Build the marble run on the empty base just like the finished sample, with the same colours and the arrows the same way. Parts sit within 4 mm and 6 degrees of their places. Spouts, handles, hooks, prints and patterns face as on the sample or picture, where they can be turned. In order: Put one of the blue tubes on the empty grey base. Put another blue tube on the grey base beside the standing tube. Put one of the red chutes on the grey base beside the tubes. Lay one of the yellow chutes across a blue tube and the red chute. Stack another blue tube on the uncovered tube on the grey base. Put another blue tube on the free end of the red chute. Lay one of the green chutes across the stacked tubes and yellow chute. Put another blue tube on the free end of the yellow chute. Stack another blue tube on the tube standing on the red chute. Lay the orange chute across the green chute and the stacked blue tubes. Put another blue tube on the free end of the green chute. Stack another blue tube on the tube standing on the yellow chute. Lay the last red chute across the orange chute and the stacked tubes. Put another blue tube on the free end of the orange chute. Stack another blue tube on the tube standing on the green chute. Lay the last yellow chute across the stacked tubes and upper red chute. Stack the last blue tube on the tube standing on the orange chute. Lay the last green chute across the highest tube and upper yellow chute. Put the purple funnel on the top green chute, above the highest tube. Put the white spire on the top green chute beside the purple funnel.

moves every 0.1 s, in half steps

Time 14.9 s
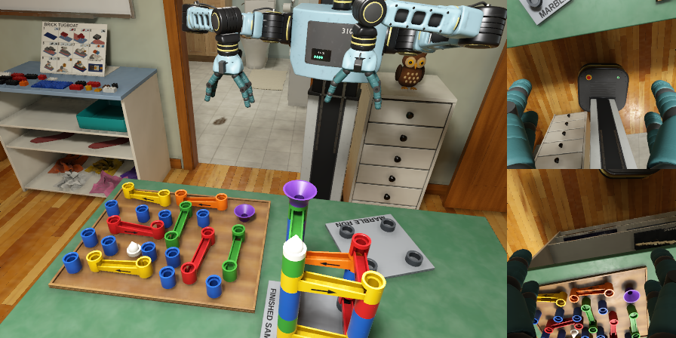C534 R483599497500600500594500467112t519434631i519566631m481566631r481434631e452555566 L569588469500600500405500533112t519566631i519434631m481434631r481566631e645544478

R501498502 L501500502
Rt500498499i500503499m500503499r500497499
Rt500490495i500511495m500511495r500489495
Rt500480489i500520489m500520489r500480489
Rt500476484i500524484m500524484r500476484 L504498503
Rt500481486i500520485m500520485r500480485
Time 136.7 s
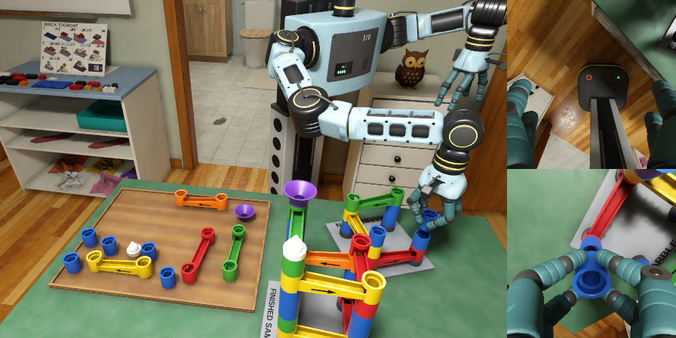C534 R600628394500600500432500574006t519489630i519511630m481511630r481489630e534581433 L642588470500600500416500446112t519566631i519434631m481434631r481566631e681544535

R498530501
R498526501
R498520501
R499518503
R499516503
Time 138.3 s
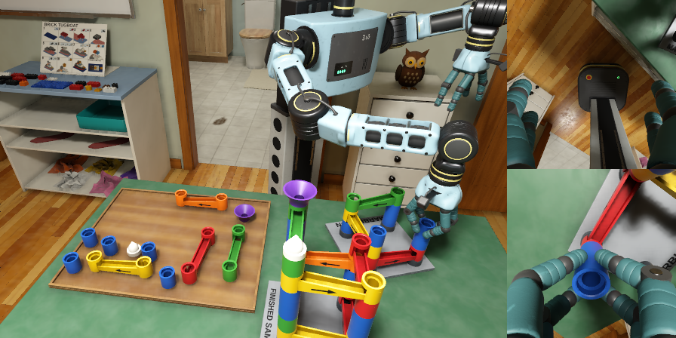C534 R600634394500600499432500574006t519489630i519511630m481511630r481489630e535583433 L642588470500600500416500446112t519566631i519434631m481434631r481566631e681544535

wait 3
R498504501t500505498i500492497m500492497r500509497
Rt500501500i500501500m500501500r500501500
R498502501t500498500i500502500m500502500r500498500
Rt500496500i500504500m500504500r500496500
R496500502t500488500i500511500m500511500r500488500
R496496502t500496500i500503500m500503500r500496500
R497484504t500487501i500513501m500514501r500486501
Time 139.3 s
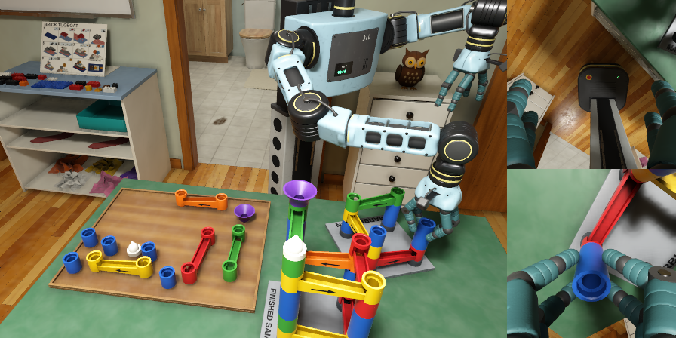C534 R600634393500600500432500574023t519480630i519519630m481519630r481481630e534584433 L642588470500600500416500446112t519566631i519434631m481434631r481566631e681544535

R497472504t500493501i500508501m500508501r500492501
R492452506t499484501i500517501m500517501r500484501
R479438511500498500500t499495500i500506500m500506500r500494500
R444442522500492500500t500486500i500515500m500515500r500485500
R410458535500486500500t500496500i500505500m500505500r500495500
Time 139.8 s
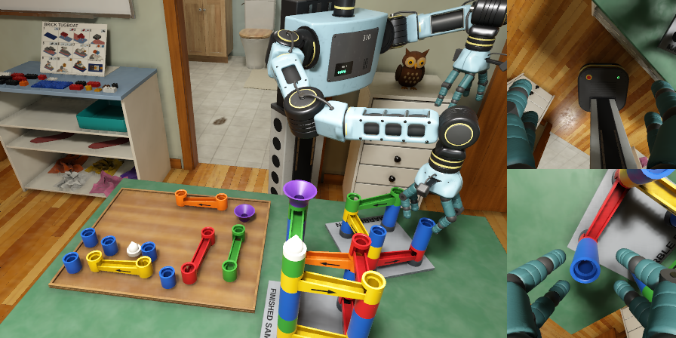C534 R597626395500600499431501573050t518467631i519533631m481533631r481467631e530581432 L642588470500600500416500446112t519566631i519434631m481434631r481566631e681544535

R381478545500484500500t500485500i500516500m500515500r500485500
R369490551501482502500t500496500i500505500m500505500r500495500
R364498554501480502500t500486500i500515500m500515500r500485500
R364500554503480501500t500495500i500506500m500506500r500494500
R362500555503480501500t500485500i500515500m500515500r500485500
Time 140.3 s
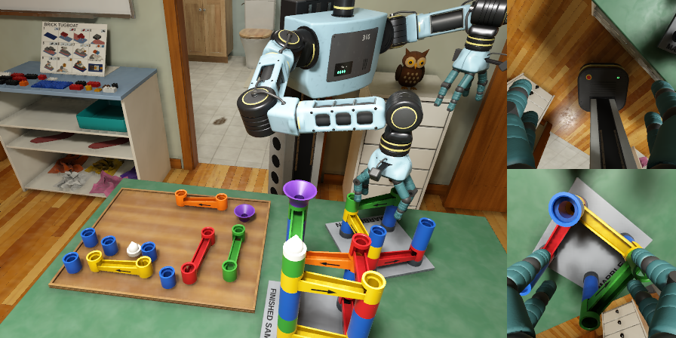C534 R572623404501600498423502564081t519451631i519548632m481548632r481452632e503581435 L641588470500600500416500446112t519566631i519434631m481434631r481566631e681544535

R362500555503480501500t500494499i500507499m500507499r500493499
R363500557502480504500t500486499i500515499m500515499r500485499
R365502556502480504500t500494499i500507499m500507499r500492499
R366510555502480504500t500487497i500514497m500514497r500486497
R365518553503480501500t500496500i500505500m500505500r500495500
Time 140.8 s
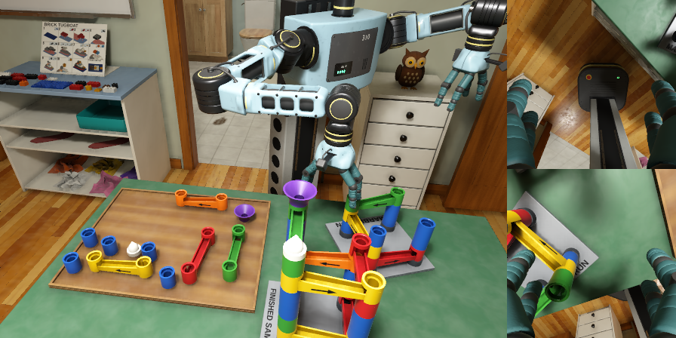C534 R545623414500600498415501553110t518436630i519563631m481563631r481437631e476572448 L641588470500600500416500446112t519566631i519434631m481434631r481566631e681544535

R365526553503480501500t500487495i500514494m500514494r500487494
R367530552503480501500t500499501i500502500m500502500r500498500
R368532554501482502500t500488493i500512492m500512492r500488492
R370534553501482502500t500490493i500511493m500511493r500489493
R370534553501482502500e471418607
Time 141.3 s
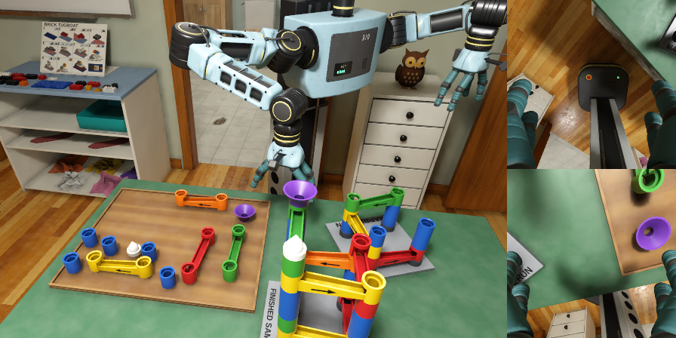C534 R519630424500600499409501541112t518422624i519576625m481577625r481424625e461551470 L641588470500600500416500446112t519566631i519434631m481434631r481566631e681544535

R370534553501482502500e483432599
R370534553500482500500e492444594
R372534552500482500500e496452585
R373532551500482500500e503462572
R377532549501482502500e503470563
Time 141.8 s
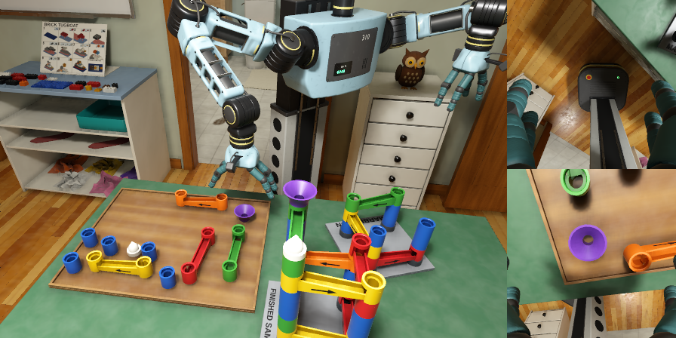C534 R493637434501600499404501529112t518418621i519582621m481582621r481418621e459539489 L641588470500600500416500446112t519566631i519434631m481434631r481566631e681544535

R387530547501482502500
R396528542501484502500
R411526537499486503500
R422526533499490503500
R437522526499492503500
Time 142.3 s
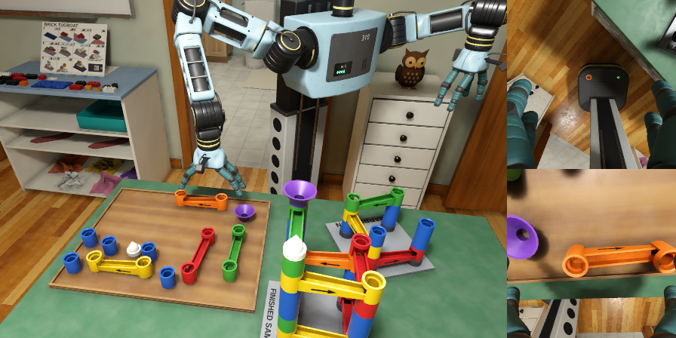C534 R472643442500600499402501518112t518418621i519582621m481582621r481418621e460537497 L641588470500600500416500446112t519566631i519434631m481434631r481566631e681544535

R450518521501492502500
R463514516
R474510511500496500500
R486506507
hold
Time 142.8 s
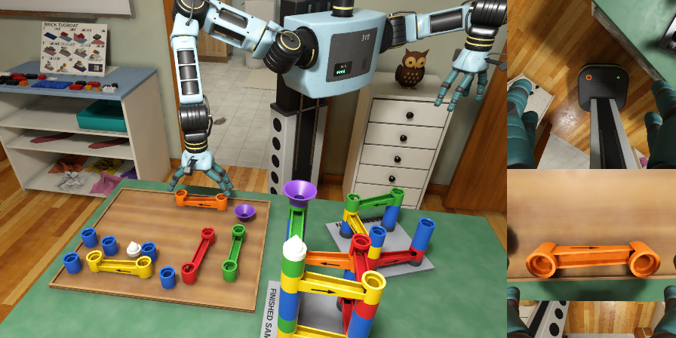C534 R465646444500600500401500514112t518418621i519582621m481582621r481418621e459537499 L641588470500600500416500446112t519566631i519434631m481434631r481566631e681544535

R497498504
hold
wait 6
R504504503
R504510503
R504520503
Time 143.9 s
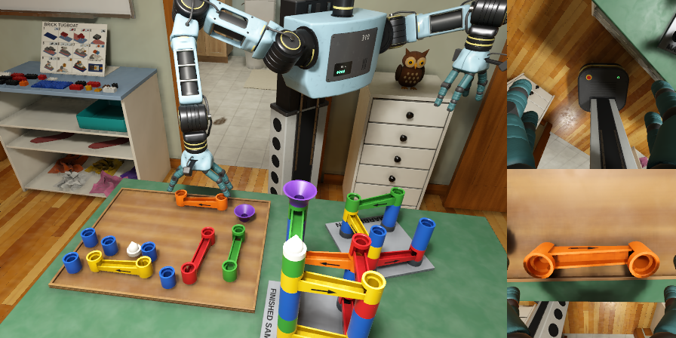C534 R464647445500600500401500514112t518418621i519582621m481582621r481418621e459537498 L641588470500600500416500446112t519566631i519434631m481434631r481566631e681544535

R501528502
R503530501
R501528502t500506504i500495503m500495503r500505503e494518483
R502522504t500512508i500489507m500489507r500511507e495514489
R501514502t500512508i500489507m500489507
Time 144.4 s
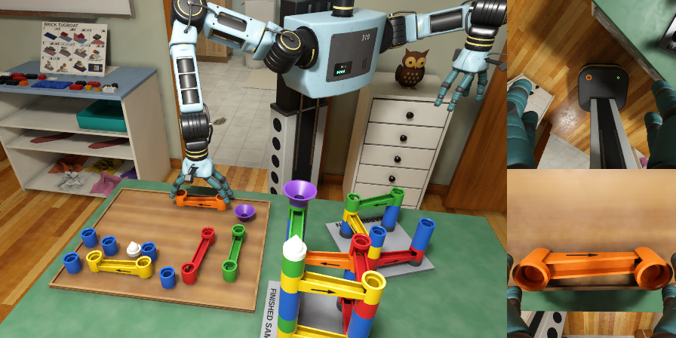C534 R465653445500600500401500514112t518423624i519579623m481579623r481422624e458540495 L641588470500600500416500446112t519566631i519434631m481434631r481566631e681544535

Rt500501501i500497502m500497502r500503502
Rt500502500i500494503m500493503r500506503
Rt500505501i500489504m500489504r500510504
R499504503i500490504
Rm500491504
Rr500510504
hold
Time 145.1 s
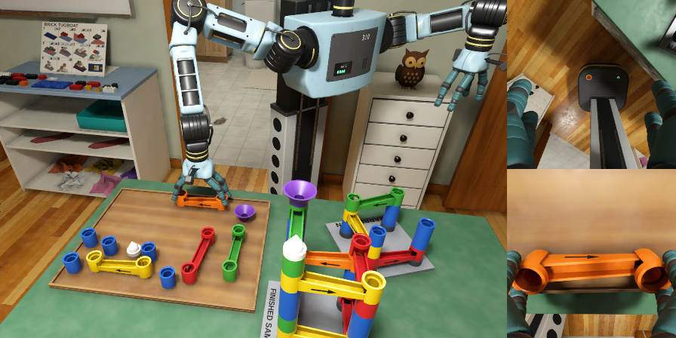C534 R465653444500600499401500515112t519427626i519574626m481574626r481425626e458541494 L641588470500600500416500446112t519566631i519434631m481434631r481566631e681544535

hold
R502492504
R504476503
R511450499500502500500
R520426494500506500500
R543408487500512500500
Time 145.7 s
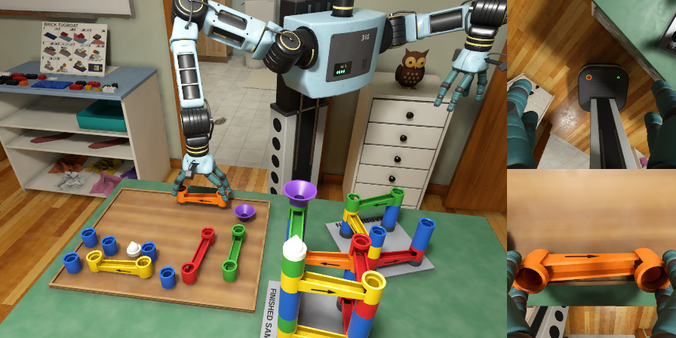C534 R466647444500600499401500516112t519427626i519574626m481574626r481426626e459537498 L641588470500600500416500446112t519566631i519434631m481434631r481566631e681544535

R565404478500520500500e514472522
R595418467500530500500e508484494
R616440459500536500500e502498465
R631456453502540499500e498510438
R635466451502542499500t499505502m500493503e496522421
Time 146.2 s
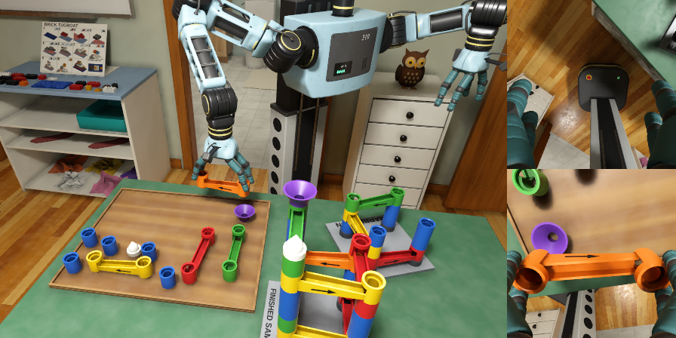C534 R484633437499600500406499534112t519427626i519574626m481574626r481426626e461534496 L641588470500600500416500446112t519566631i519434631m481434631r481566631e681544535

R636468450499544498500e497534411
R639468451499544498500
R639468451499544498500
R639468451499544498500
R638468450499544498500
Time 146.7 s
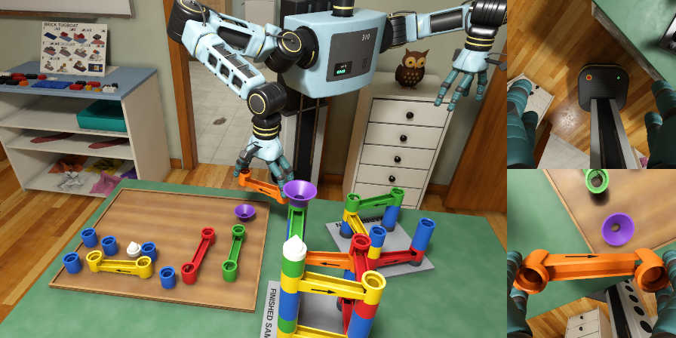C534 R511626427499600501421499561112t519427626i519574626m481574626r481426626e461543476 L641588470500600500416500446112t519566631i519434631m481434631r481566631e681544535

R636470450499544498500
R636470450499544498500
R636468450497544499500
R639468451497544499500
R639468451497544499500e624628396
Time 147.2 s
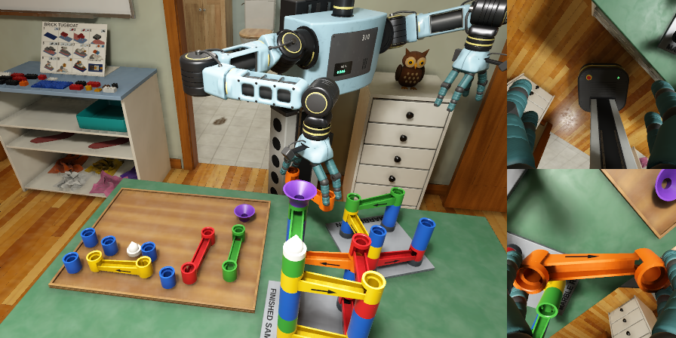C534 R539620416499600501442499582112t519427626i519574626m481574626r481426626e472569452 L641588470500600500416500446112t519566631i519434631m481434631r481566631e681544535

R640472453499544498500e641598407
R640474453499544498500e642552418
R642478452498542501500e641514428
R641478450498542501500e637486439
R639480451497542499500e635466449
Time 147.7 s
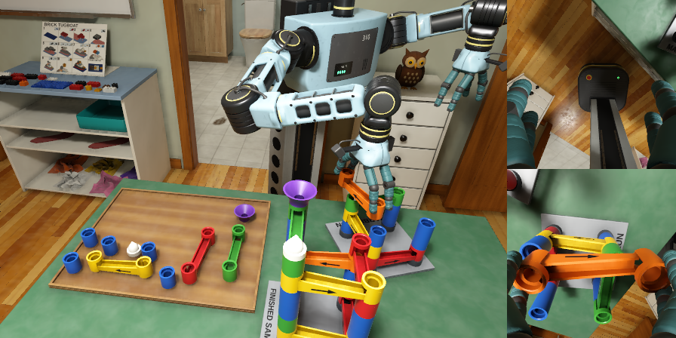C534 R567616406500600502470498595112t519427626i519574626m481574626r481426626e500581435 L641588470500600500416500446112t519566631i519434631m481434631r481566631e681544535

R635482451496542500500i501492503m501493503r501509504e631458462
R625482454496540500500i501492503m501493503r501509504e627462476
R613484458496536500500i501492503m501493503r501509504e626472487
R600486462497532499500t498505503i501492504m501493503r501509504
R586490467496526497500
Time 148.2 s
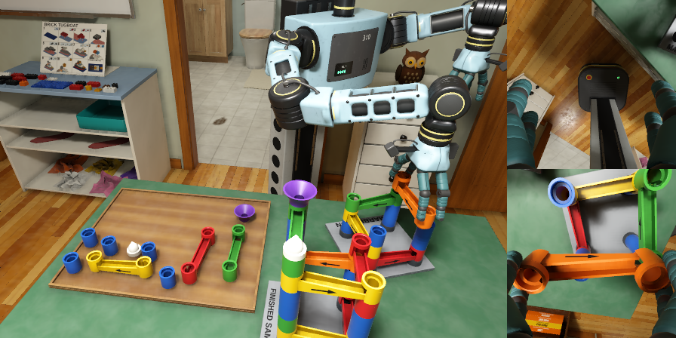C534 R591613396499600502496498600112t519427626i519574625m481574626r481426626e526574430 L642588470500600500416500446112t519566631i519434631m481434631r481566631e681543535

R570492473496522497500
R556492478496518497500
R539494484497514499500
R528496488497510499500
hold
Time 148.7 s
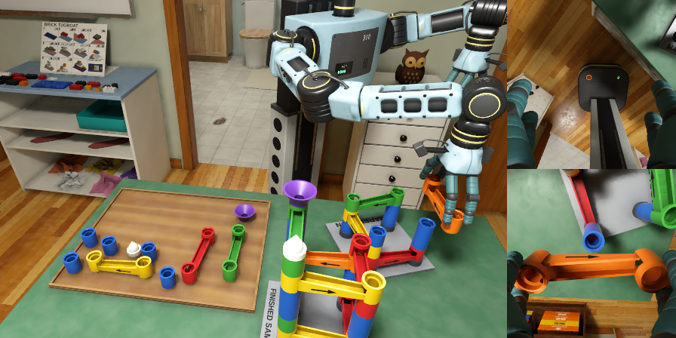C534 R603611392500600501509499600112t518427627i519575626m481575626r481426626e540571432 L642588470500600500416500446112t519566631i519434631m481434631r481566631e681543535

R505498497
hold
hold
Ri501492504m501492504r501508504
hold
hold
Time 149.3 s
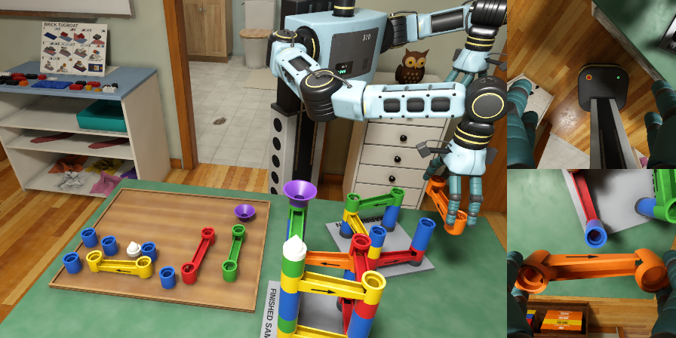C534 R604611391500600501510499600112t518427627i519575626m481575626r481426626e540570432 L642588470500600500416500446112t519566631i519434631m481434631r481566631e681544535

hold
hold
R496498502
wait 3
B499499501
B495494507
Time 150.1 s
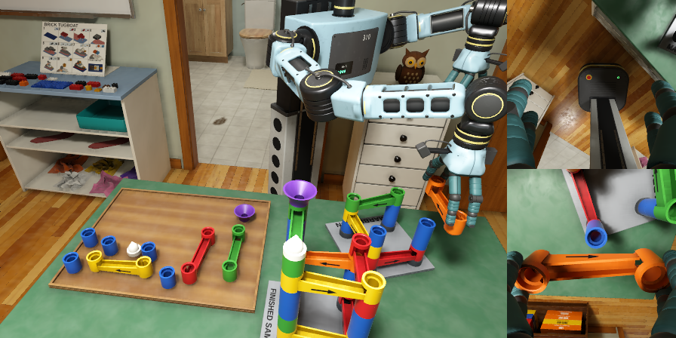C534 R604611391500600501510499600112t518427627i519575626m481575626r481426626e540570432 L642588470500600500416500445112t519566631i519434631m481434631r481566631e681544535

B488484518
B479472531
B471462541
B466455549
B464450553
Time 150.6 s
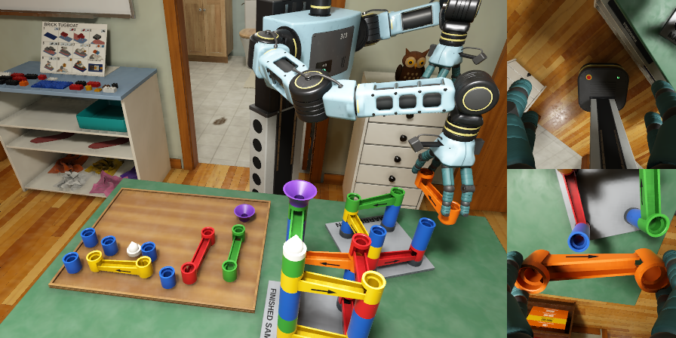C534 R602611400500600500496500600112t518427627i519575626m481575626r481426626e534571431 L628588483500600500424500435112t519566631i519434631m481434631r481566631e662543550

B464450554
R502502499 B466453551
B470459545
B476468536
B484479524
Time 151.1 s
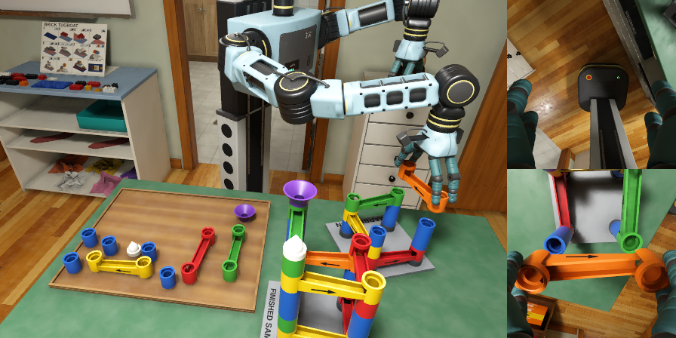C534 R598611408500600501480499598112t518427627i519575626m481575626r481426626e526570429 L610588495500600500436500423112t519566631i519434631m481434631r481566631e631544568

B493491511
hold
hold
hold
hold
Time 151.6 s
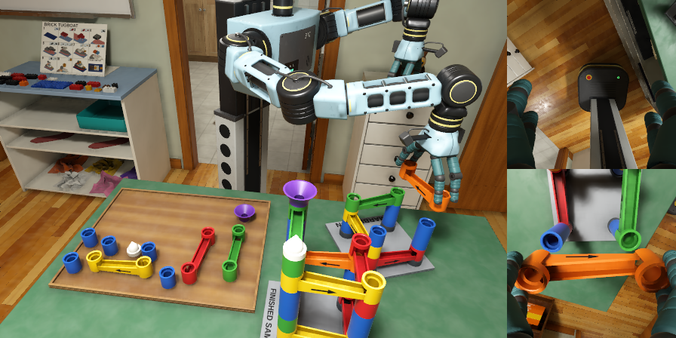C534 R599612409500600500479500598112t518427627i519575626m481575626r481426626e526570428 L611588496500600500437500422112t519566631i519434631m481434631r481566631e628544569

hold
hold
hold
hold
hold
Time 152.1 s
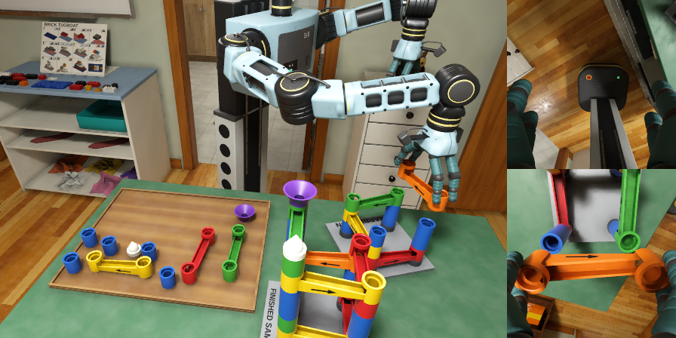C534 R599611409500600501479499598112t518427627i519575626m481575626r481426626e526571428 L610588496500600500437500422112t519566631i519434631m481434631r481566631e628544569

Rt500505502m501491504r501507503
hold
hold
hold
R496504502
R494512501498500501500
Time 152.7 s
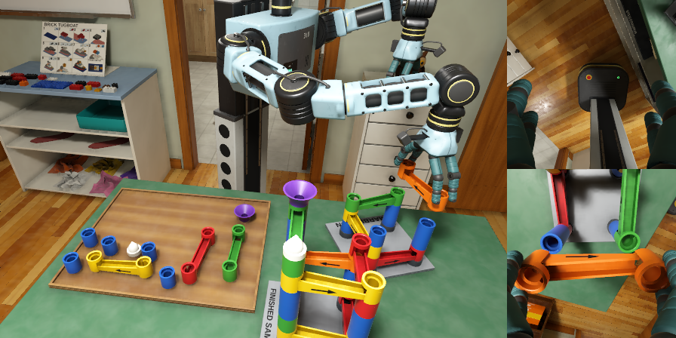C534 R598612409500600500479500598112t519428627i519575626m481575626r481426626e525571428 L610588496500600500437500422112t519566631i519434631m481434631r481566631e628544569

R490524498
R487534496496500502500
R487540497
R492540497
R496532500
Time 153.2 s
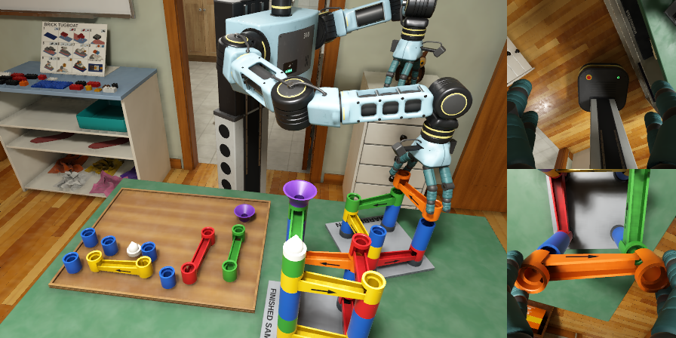C534 R597619408499600499479501598112t519428627i519575626m481575626r481426626e524574427 L610588496500600500437500422112t519566631i519434631m481434631r481566631e628544569

R496526502
R497520504
R499518503
R498518501
R498520501
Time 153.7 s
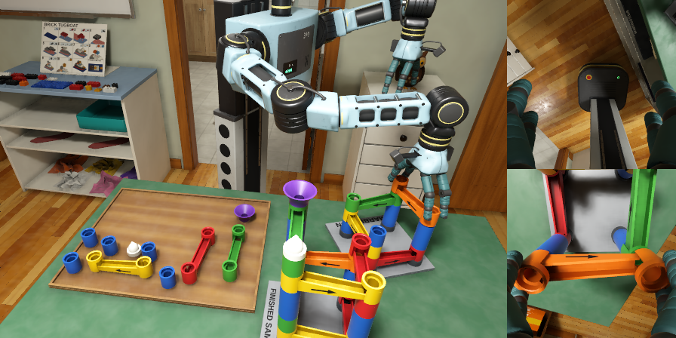C534 R597623408499600499479501598112t519427627i519575626m481575626r481426626e523576428 L610588496500600500437500422112t519566631i519434631m481434631r481566631e628543569

R498520501
R498520501
R498520501
R498518501
R498510501t500504502i500490504m500490504r500511504
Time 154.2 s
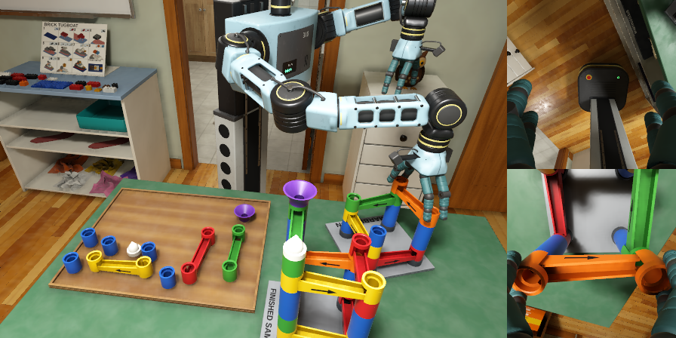C534 R597624408499600499479501598112t519426626i519575626m481575626r481424625e523576428 L610588496500600500437500422112t519566631i519434631m481434631r481566631e628544569

R498504501
R498502501
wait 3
Rt499502501i500496502m500496502r500505502
Rt500499500i500501500m500501500r500501500
R498502501t500498498i500502498m500502498r500498498
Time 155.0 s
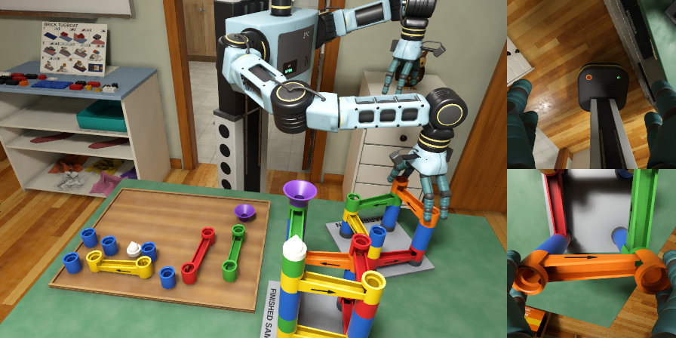C534 R597623408499600499479501598112t520426626i519575626m481575626r481425625e523576428 L610588496500600500437500422112t519566631i519434631m481434631r481566631e628544569

Rt500496497i500504497m500504497r500496497
Rt500493495i500506496m500506496r500492496
Rt499492495i500507495m500507495r500491495
Rt499495497m500505497r500496498
Ri500503498
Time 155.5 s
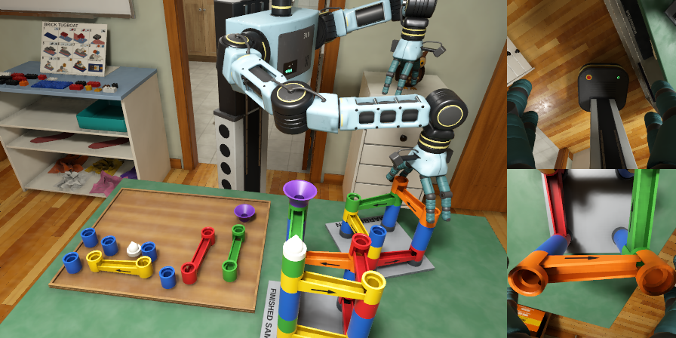C534 R597624408499600499479501598112t519417620i519582621m481582621r481417620e523576428 L610588496500600500437500422112t519566631i519434631m481434631r481566631e628544569

hold
R498498501
R498496501i500501500
hold
R496490502
R496480502
R487464502
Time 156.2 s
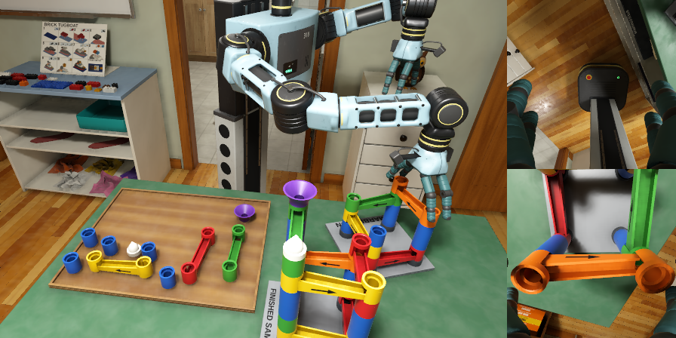C534 R597623408499600499479501598112t519417620i519584620m481583620r481417620e523576427 L610588496500600500437500422112t519566631i519434631m481434631r481566631e628544569

R474448502
R445448503t500512508i500489507m500488508r500512508
R409462502503502501500t500513508
R379486501t500511507m500489507r500511507
R362508499t500512505i500486506m500487506r500513506
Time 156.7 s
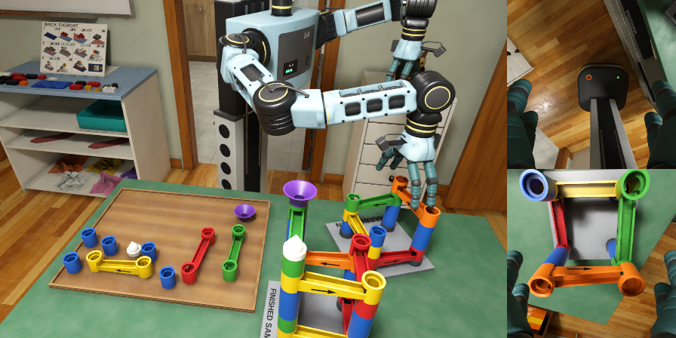C534 R585615408499600499479501598112t519429628i519575626m481573627r481427627e511575422 L610588496500600500437500422112t519566631i519434631m481434631r481566631e628544569

R355522498t500511503i500487505m500488504r500512504
R354528496t500510502i500488504m500489503r500511503
R355530493501500502500t500514501i500489502m500487501r500513501
R356532491t500513500i500487500m500487500r500513500
R355532489t500512500i500488500m500488500r500512500
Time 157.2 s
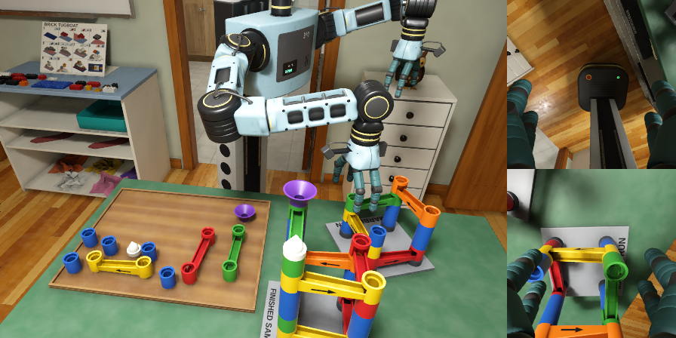C534 R557620406500600499480501598094t519447631i519557631m481555631r481445631e482577418 L610588495500600500437500422112t519566631i519434631m481434631r481566631e628544569

R356532486t500511500i500489500m500489500r500511500
R356532482t500512500i500488500m500488500r500512500
R357532479t500512500i500488500m500488500r500512500
R359532475t500512500i500489500m500488500r500511500
R360530473t500512500i500489500m500488500r500512500
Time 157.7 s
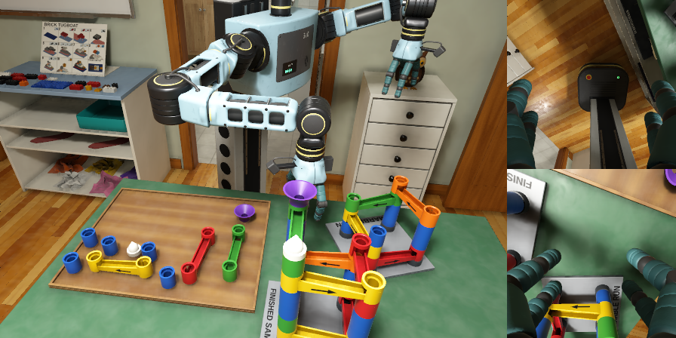C534 R529627402499600499479500598060t519465631i519540631m481539631r481461631e456569425 L610588495500600500437500422112t519566631i519434631m481434631r481566631e628544569

R361530470500500500500t500512500i500488500m500488500r500512500
R362530467t500507500i500488500m500488500r500512500
R363530465t500505500i500488500m500489500r500511500
R364528462500502500500t500504500i500495500m500495500r500506500
R365528457t500503500i500494500m500496500r500504500
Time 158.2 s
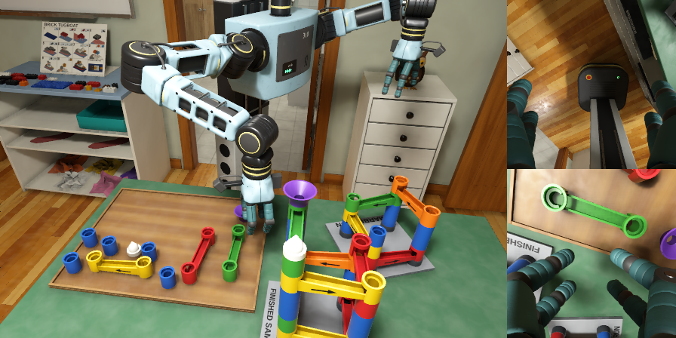C534 R501633395500600500480500598032t519477631i519525631m481524631r481476631e441556437 L610588495500600500437500422112t519566631i519434631m481434631r481566631e628544569

R366528454t500505499i500493498m500493498r500507498e470474538
R368528453t500501500i500497500m500498500r500501500
R373528453t500499500i500499500
R379528452
R389524454t500499500r500499500
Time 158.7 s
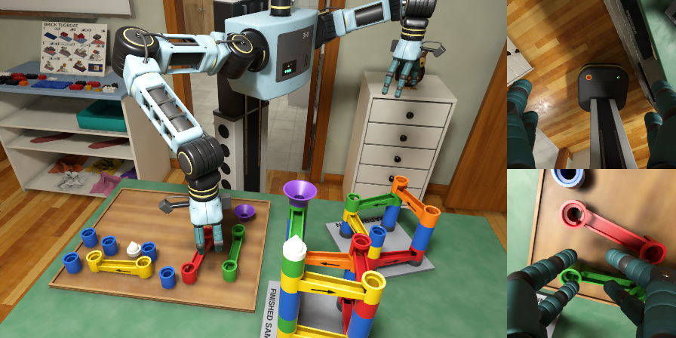C534 R475639385501600501480500598027t519478631i519522631m481521631r481479631e436552443 L610588495500600500437500422112t519566631i519434631m481434631r481566631e628544569

R402522458
R416520462
R431520470
R444518475
R457518482
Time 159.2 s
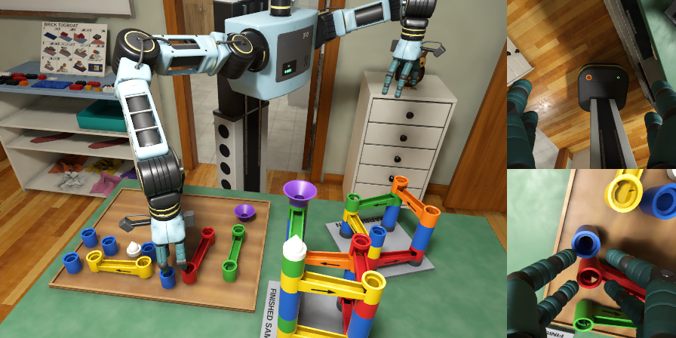C534 R458644377500600500480500598027t519478631i519522631m481521631r481478631e437553442 L610588495500600500437500422112t519566631i519434631m481434631r481566631e628544569

R471514488
R483510493
R492504497
hold
hold
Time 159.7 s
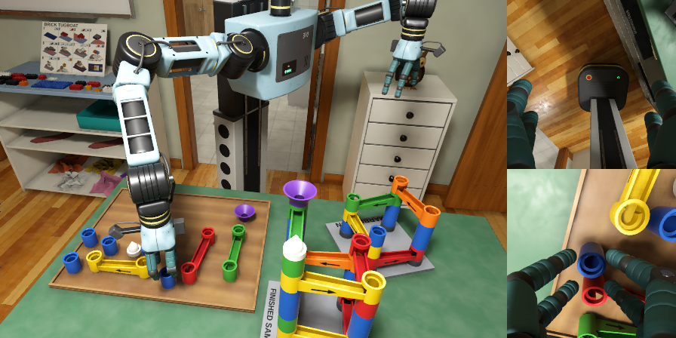C534 R455646375500600500480500598027t519478631i519522631m481521631r481478631e437554440 L610588495500600500437500422112t519566631i519434631m481434631r481566631e628544569

hold
hold
hold
R502498504
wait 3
R501502502
R501510502
R501520502
